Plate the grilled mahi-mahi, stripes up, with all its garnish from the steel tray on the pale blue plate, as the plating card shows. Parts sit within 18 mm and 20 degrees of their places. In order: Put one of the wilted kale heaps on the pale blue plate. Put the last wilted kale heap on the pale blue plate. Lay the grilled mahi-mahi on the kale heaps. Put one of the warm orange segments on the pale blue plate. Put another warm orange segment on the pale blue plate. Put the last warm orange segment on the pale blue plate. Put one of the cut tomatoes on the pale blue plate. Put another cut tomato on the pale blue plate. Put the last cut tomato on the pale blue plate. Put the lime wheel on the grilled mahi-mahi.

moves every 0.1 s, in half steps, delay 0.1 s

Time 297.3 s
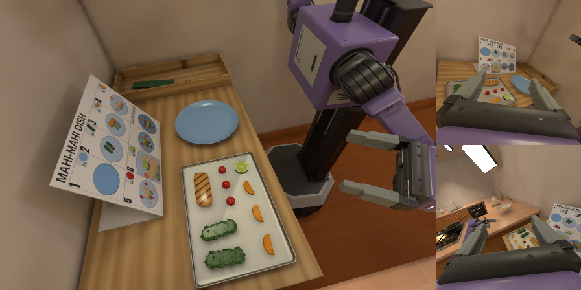C550 R519529407487507401402510514094e565529535 L551577305410507542540483590094e641627332

hold
R500494500 L500494500
R500482500e500482500 L500482500e500482500
R500464500e500464500 L500462500e500464500
R500444500e503446500 L500444500e500448497
R502436501e505440496 L500434500e498440496
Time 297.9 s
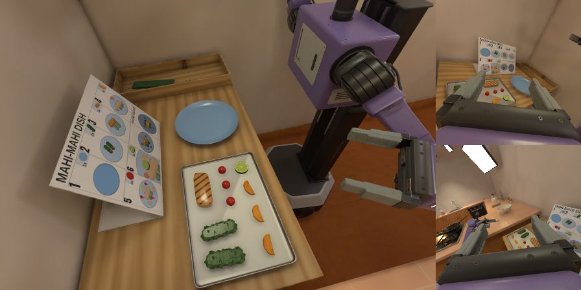C550 R518526407487507401402510514094e566527535 L551575304410507542540483590094e641625332

R502434501e507438497 L500434500e498440496
R500438500e503440500 L500438500e498442499
R500442500e499442502 L500444500e502442501
R499452502e492448504 L500454500e503446507
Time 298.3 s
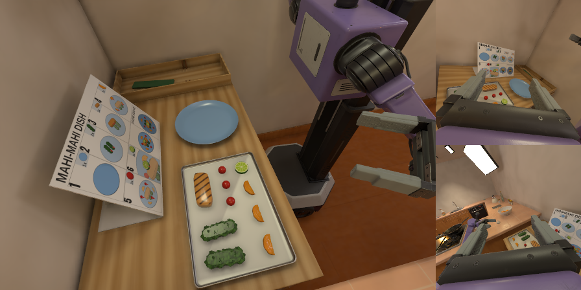C550 R519516407487507401402510514094e566517535 L551565304410507542540483590094e641616331

R499470502e492464504 L499470502e504462508
hold
R500496500
L500498500
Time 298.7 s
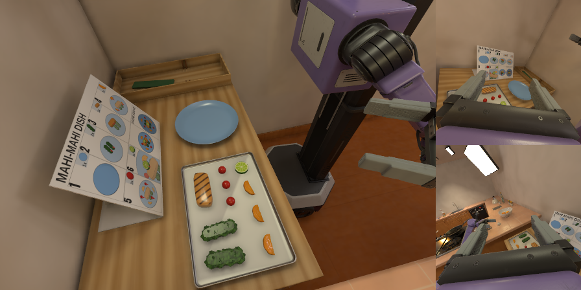C550 R519510407487507401402510514094e565510535 L551559305410507542540483590094e641609332

hold
hold
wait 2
L494502498500500497500
L480510493503498490500
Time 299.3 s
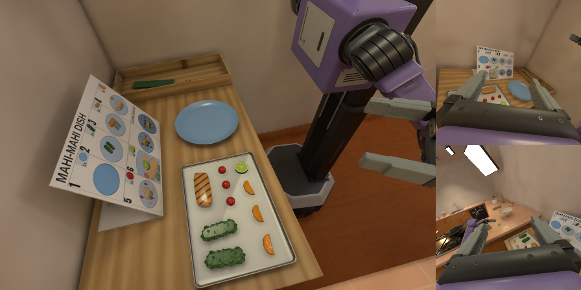C550 R519510407487507401402510514094e565510535 L551559305410507542540483590094e641608332

L456524486505496476500
L427542478506492460500
L400562471507488446500e479436436
L378586467506482433500e466422424
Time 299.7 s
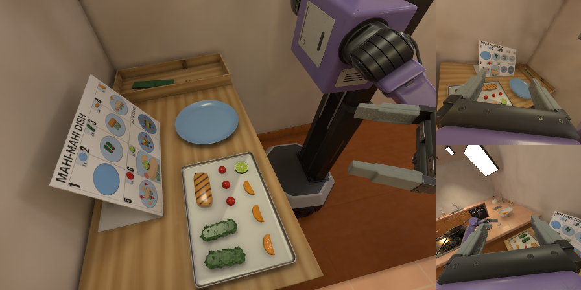C550 R519510407487507401402510514094e565510535 L546562303410515541537477590094e641605329

L362608466503476424500
L355632466496470419500
L356650468489466419500
L362662473482464421500
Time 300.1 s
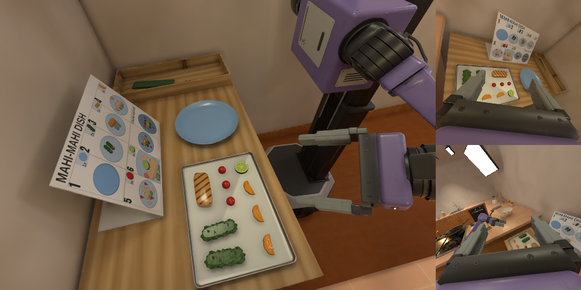C550 R519510407487507401402510514094e565510535 L526577297419548533516464592094e634591316

L373668481475464428500
L388666489468466438500
L405658496464470447500
L422642503463476459500
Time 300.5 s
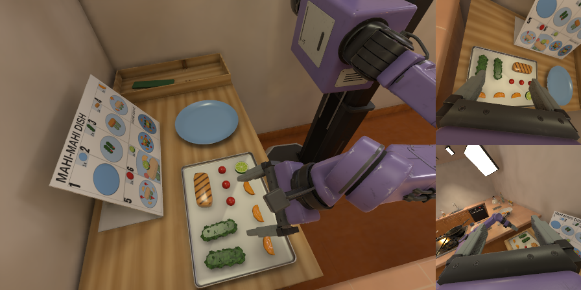C550 R519510407486507401402510514094e565510535 L505603294440579514486473595094e618577305

L438620508468482470500
L453596511473488479500
L469568510480494486500
L481540506
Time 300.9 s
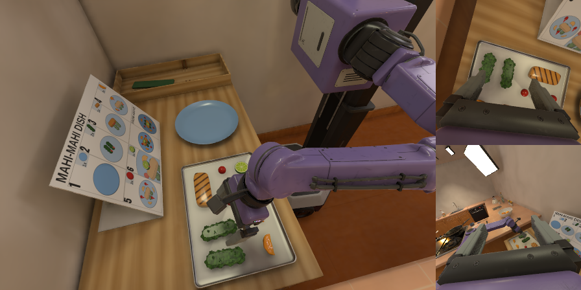C550 R518510407486507401402510514094e565510535 L494623295457590493472494596094e601570302

hold
hold
hold
hold
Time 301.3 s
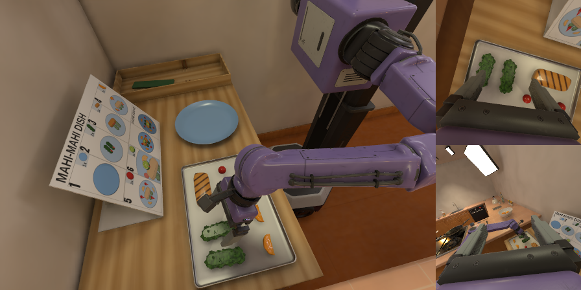C550 R519510407487507401402510514094e565510535 L491628296460591488471500596094e597569302

L500500500500498500464
hold
hold
hold
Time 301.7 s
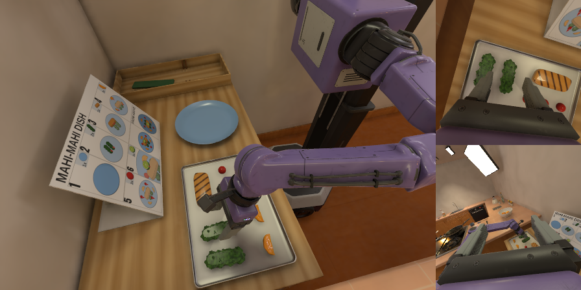C550 R519510407487507401402510514094e565510535 L491628295460591488471500596058e597569302

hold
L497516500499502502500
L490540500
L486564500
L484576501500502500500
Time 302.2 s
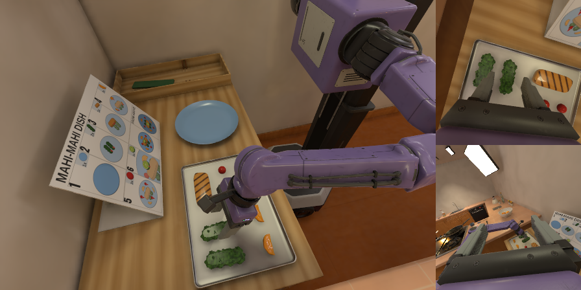C550 R519510407487507401402510514094e565510535 L491630296460591488471500596058e596569302

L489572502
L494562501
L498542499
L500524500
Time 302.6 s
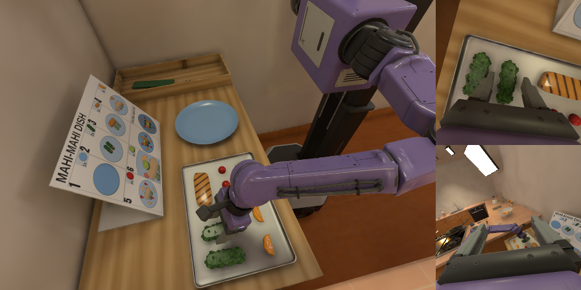C550 R518510407487507401402510514094e565510535 L488641296460591488472500596058e592569302

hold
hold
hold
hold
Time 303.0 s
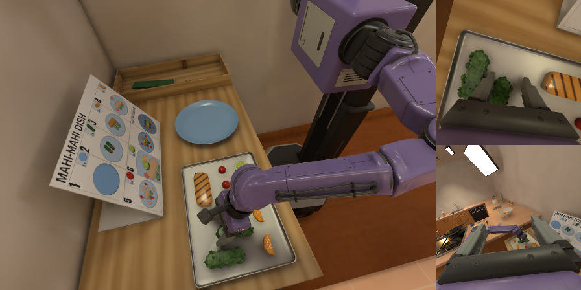C550 R519510407487507401402510514094e565510535 L488644296460591488472500596058e591569302

L502474501500500500496
L506450499500502500500
L526436499500510500500
L550446496500520500500
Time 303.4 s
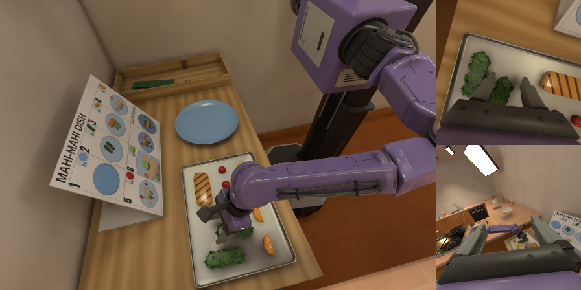C550 R518510407487507401402510514094e565510535 L489640296460591488472500596054e592569302

L560486496500526500500
L557526496500528500500
L538550498500520500500
L521556498
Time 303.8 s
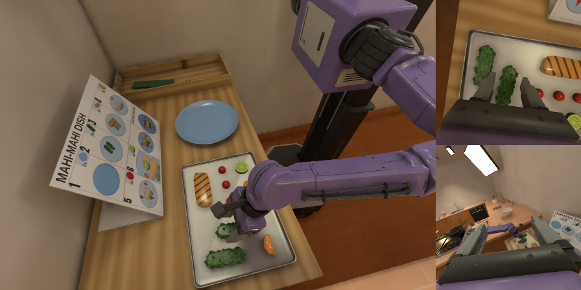C550 R519510407487507401402510514094e565510535 L497638295458591493485500599054e602571302

L510540500
L504522501500502500500
L502508501
hold
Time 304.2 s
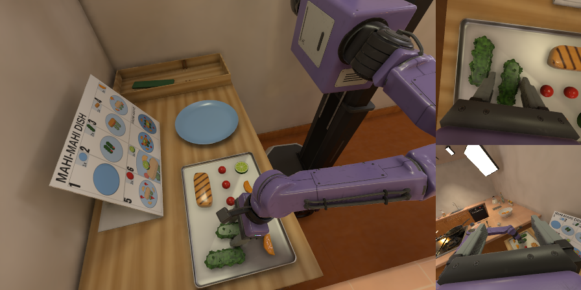C550 R518510407487507401402510514094e565510535 L499644295458591495488500599054e603572302

hold
hold
L500500500500500500484
hold
hold
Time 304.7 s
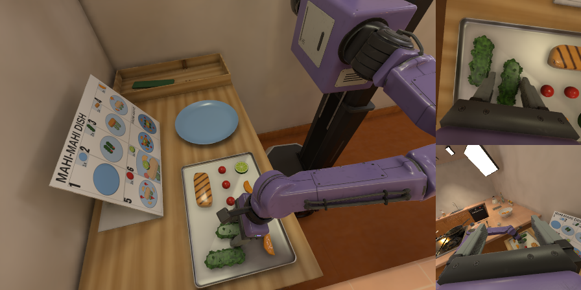C550 R519510407487507401402510514094e565510535 L499645295458591495489500599041e603572302

hold
L499494502
L497470515
L493444534
L486436571
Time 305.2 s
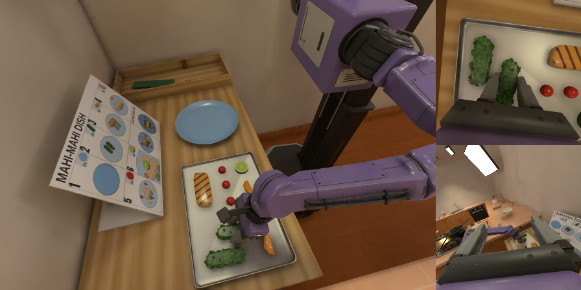C550 R519510407487507401402510514094e565510535 L499644295458591495489500599040e603572302

L479444605500498500500
L472460632
L470476646500496500500
L469488650
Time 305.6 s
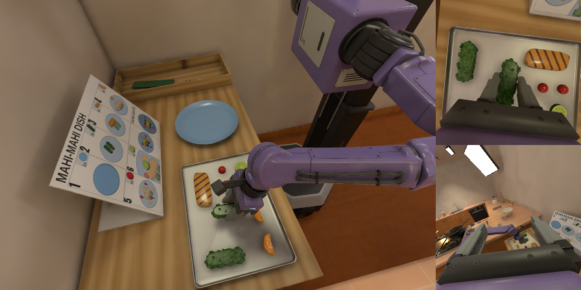C550 R519510407487507401402510514094e565510535 L496635309458591495488500599040e602571302

Re500500500 L471494651501496498500e419482504
L471496651500496500500
L470500653
L469500654500496500500
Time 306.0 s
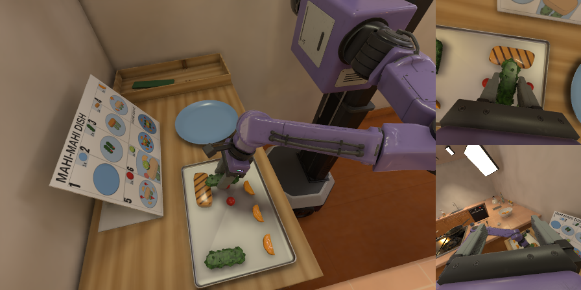C550 R519510407487507401402510514094e565510535 L491633332458591494486500599040e590568302

L470498653
L470500653500496500500
L471498651
L470500653500496500500
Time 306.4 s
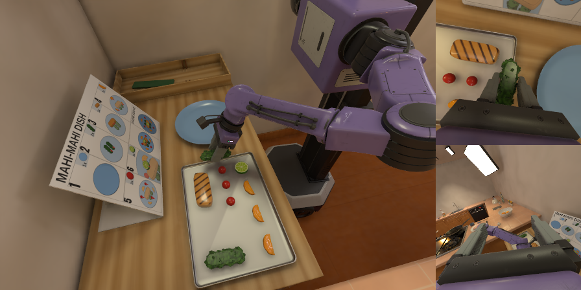C550 R518510407487507401402510514094e565510535 L486633356459591493484501599040e571565307

L470498653
L471500654502496501500
L470502653
L471506651
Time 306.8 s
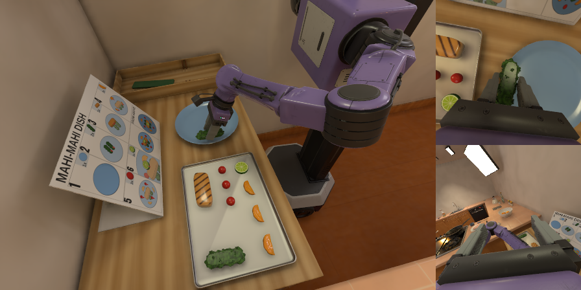C550 R519510407487507401402510514094e565510535 L481633380459591492482501598040e551563319

L470512648500498500500e408512616
L475524632e426522604
L481534609500498500500
L487528570
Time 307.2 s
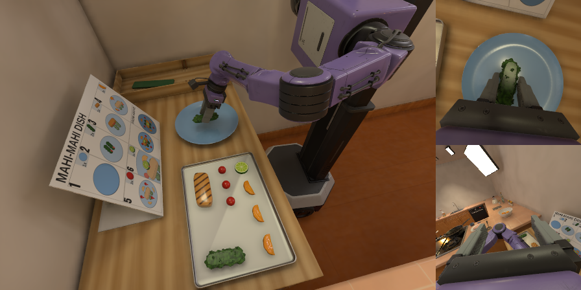C550 R519510407487507401402510514094e565510535 L477635403459591491480501598040e536564336

L493518537
hold
hold
hold
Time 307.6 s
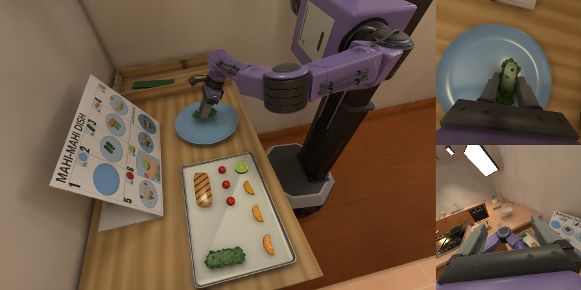C550 R518510407487507401402510514094e565510535 L475639412459591491479501598040e532566344

hold
L502512504500500503500
L503522507
L504528508
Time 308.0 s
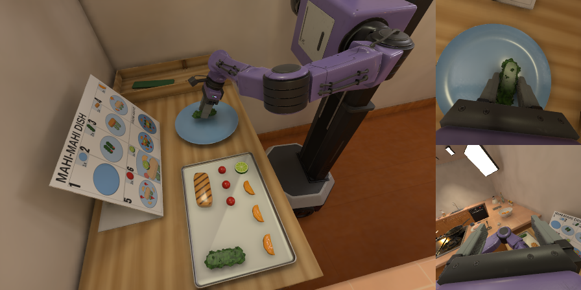C550 R519510407487507401402510514094e565510535 L475640413459591491479500598040e532567344

L502524504
L502518501
hold
hold
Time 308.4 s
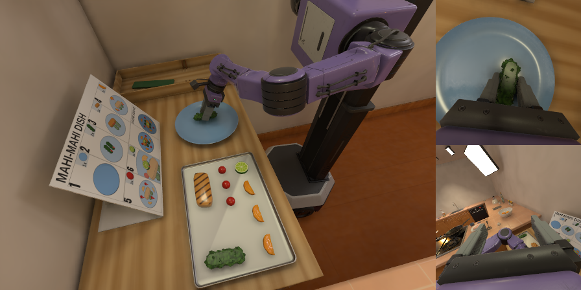C550 R518510407487507401402510514094e565510535 L476643413458590491479500598040e531569345

L500500500
hold
hold
L500500500500500500510
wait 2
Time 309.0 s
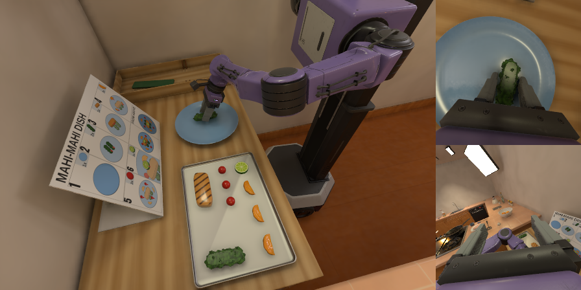C550 R519510407487507401402510514094e565510535 L476644413458590491479500598050e531569345

hold
L501484496
L502454487
L505432462
L512426428
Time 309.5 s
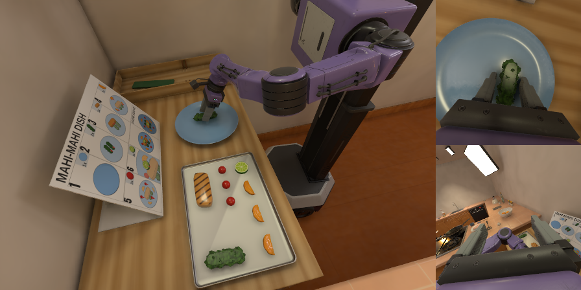C550 R518510407487507401402510514094e565510535 L476641413458590491479500598050e532568344

L517438394500502500500
L518456371
L521474360500502497500
L522486356500502497500
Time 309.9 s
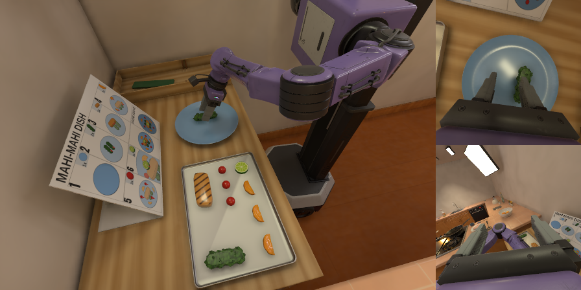C550 R519510407487507401402510514094e565510535 L478631399458590492480500598050e539562332

L522492356
L524498355
L523500354500502500500
L523502354
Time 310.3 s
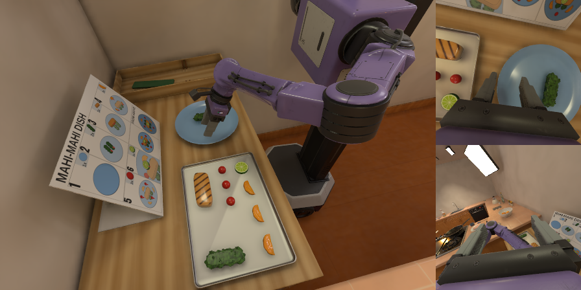C550 R518510407487507401402510514094e565510535 L481629376458591492481500598050e555562316

L523502354500504500500
L523500354
L523500354
L522500356500502500500
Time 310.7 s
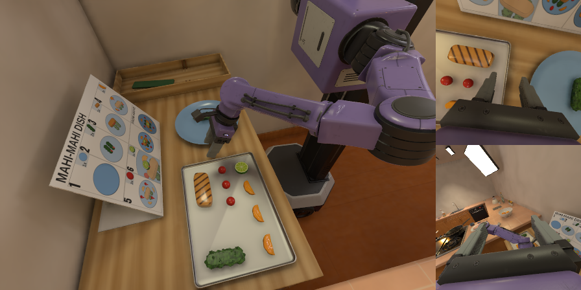C550 R519510407487507401402510514094e565510535 L484629353458590493483500599050e572564306

L522500356
L522500356500502497500
L523500354498502499500
L523500354
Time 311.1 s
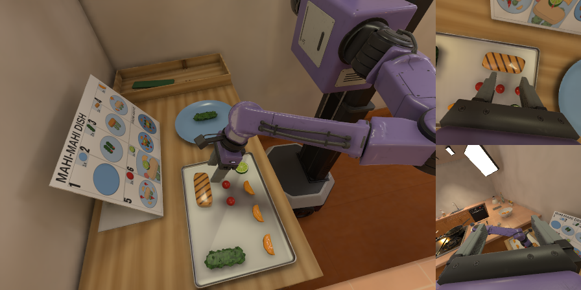C550 R519510407487507401402510514094e565510535 L488629331458591494484500599050e587567303

L523500354500502500500
L523502354500502500500
L523502354500502500500
L523504354500502500500
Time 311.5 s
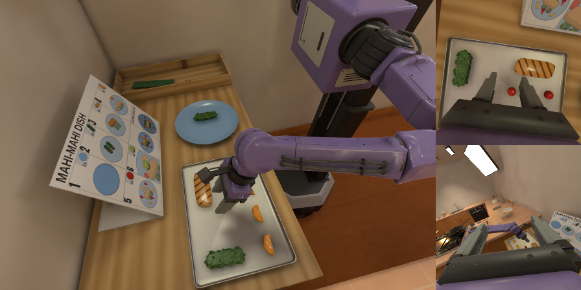C550 R519510407487507401402510514094e565510535 L491629308458591494486500599050e597569302

L520510365
L517516380
L513518409
L509512445
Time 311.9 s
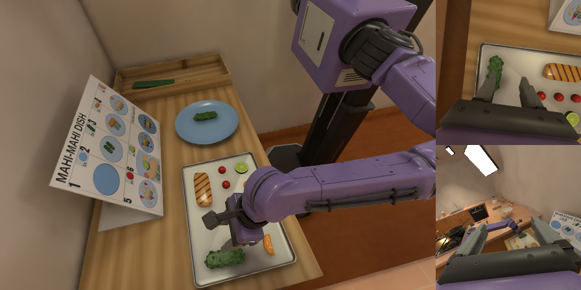C550 R519510407487507401402510514094e565510535 L494631286458591495487499599050e599570302

hold
hold
hold
hold
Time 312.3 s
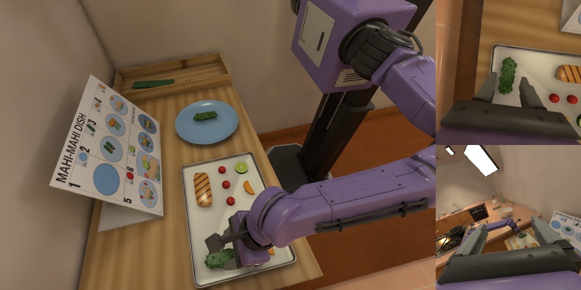C550 R519510407487507401402510514094e565510535 L495632279458591495487500599050e599570302

hold
L487530498
L478558497
L478574497498502499500
L484566498
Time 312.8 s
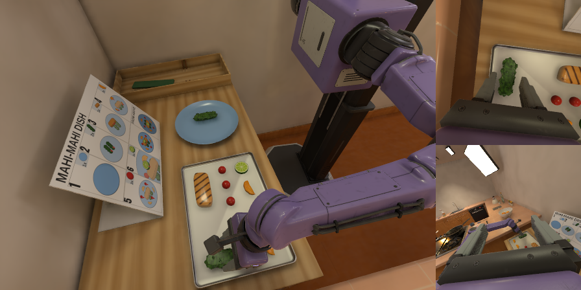C550 R519510407487507401402510514094e565510535 L494636279459591495486500599050e596570302

L494546498
L500524500499500502500
hold
hold
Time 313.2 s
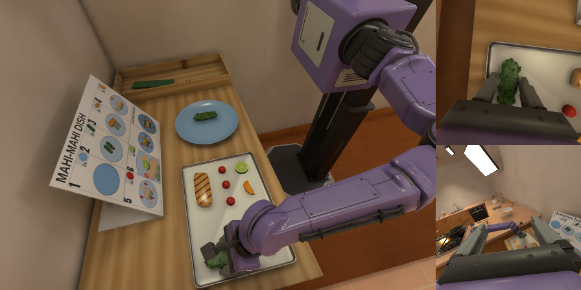C550 R518510407487507401402510514094e565510535 L492645278459591494487500599050e592569302

hold
hold
L500500500500500500488
hold
hold
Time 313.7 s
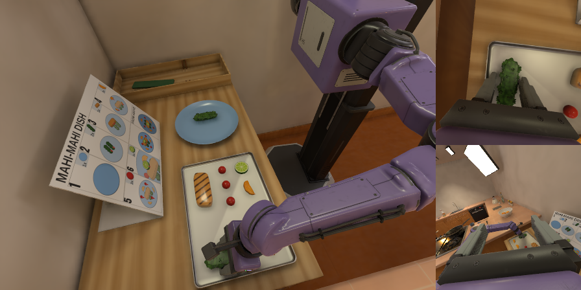C550 R519510407487507401402510514094e565510535 L492645278458591494487500599041e592570302

hold
L498484506
L497458518
L493438544502498501500
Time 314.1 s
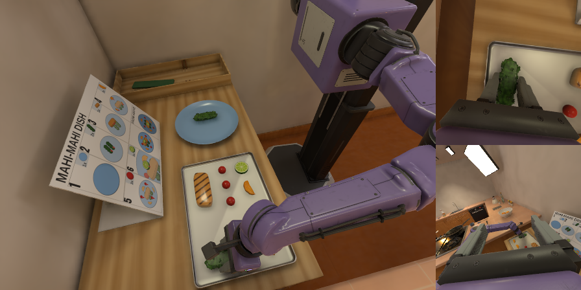C550 R518510407487507401402510514094e565510535 L492644279458591494487500599039e593570302

L489438581
L487450611
L486466630
L485478639501498498500
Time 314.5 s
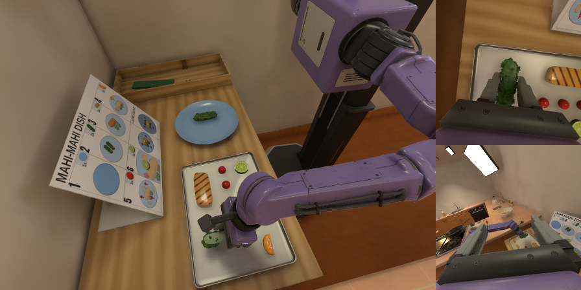C550 R519510407487507401402510514094e565510535 L490635291458591494486500599039e596569302

L483488640
L484494643500496500500
L484498643e456492503
L484498643e448492505
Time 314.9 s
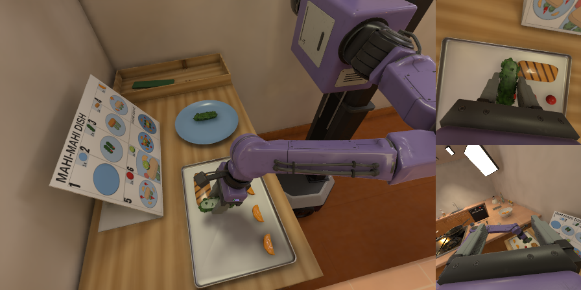C550 R519510407487507401402510514094e565510535 L488633313458591494485500599039e593568302

L485500642500498500500e438492508
L485498642e430490512
L486500644500498500500
L486500644500496500500
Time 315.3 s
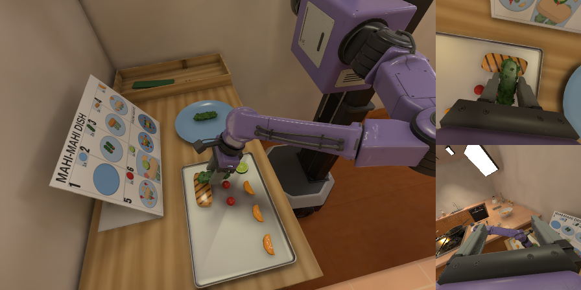C550 R519510407487507401402510514094e566510535 L485633335458591493483500599039e584567303

L484500643
L484500643
L484500643500498500500
L484500643
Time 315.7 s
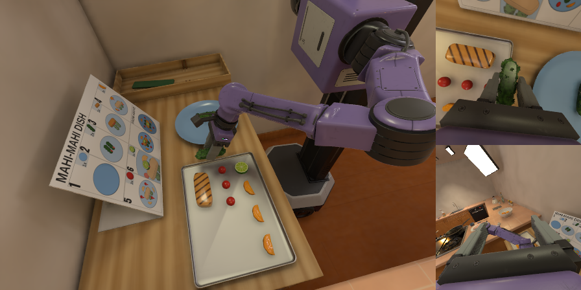C550 R519510407487507401402510514094e565510535 L483633358459591492482500598039e569564308

L485500642502498501500
L485504642502498501500
L485508642
L486516633500498500500
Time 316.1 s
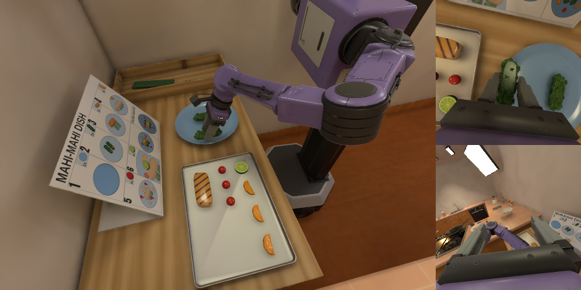C550 R519510407487507401402510514094e565510535 L480633380459591492480500598039e553562318

L489526615
L491526585
L496518551
L498508523502500501500
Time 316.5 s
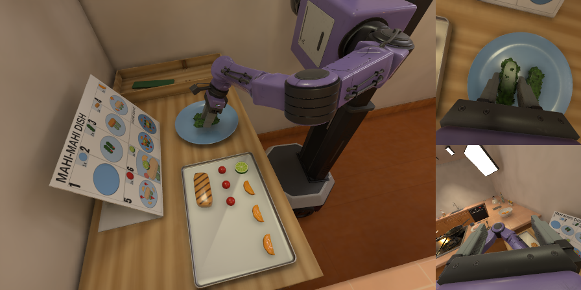C550 R518510407487507401402510514094e565510535 L478637398459591491479500598039e540563331

hold
hold
hold
L500500500
L501508498
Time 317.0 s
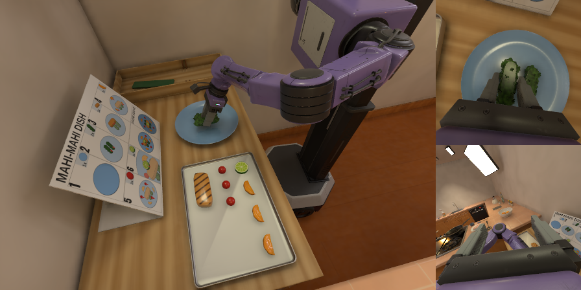C550 R519510407487507401402510514094e565510535 L478638399459591492479500598039e538564333

L501524498e498516503
L501534498e497524500
L501536498
L500526500
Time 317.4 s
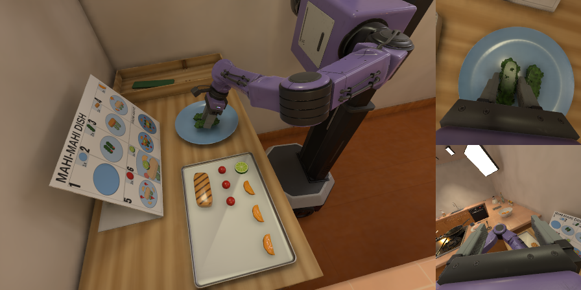C550 R519510407487507401402510514094e565510535 L478641399459591492479500598039e538565333

hold
hold
hold
hold
